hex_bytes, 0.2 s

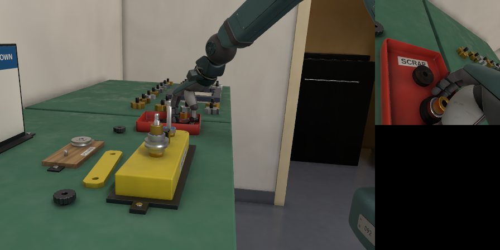R -2 225 868, 0 100 0, -64 0 77, 55, tips 15 12 124, 24 82 125, 7 82 125. Camera 245, 1 26 96, 100 -4 0

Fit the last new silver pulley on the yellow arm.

80080174E8008008006E6800800800800800800800800800
